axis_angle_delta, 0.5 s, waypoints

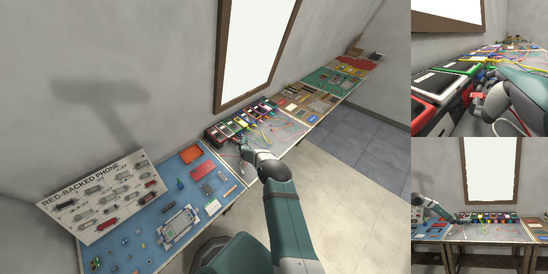R 563 605 23, 0 76 -66, 99 8 9, 5, tips 19 31 107, 23 57 109, 7 45 62. Base. Head 52 50. Camera -12 233 825, 40 51 -77, 79 -62 0

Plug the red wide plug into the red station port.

position: -0.1 0.2 -0.1; rotation: -0.31 -0.14 0.94 0.3; gripper: 0.0; thumb: -0.1 0.5 -0.3; index: -0.3 -1.3 -0.5; middle: 0.0 0.0 0.0
base: 0.0 0.0 0.0
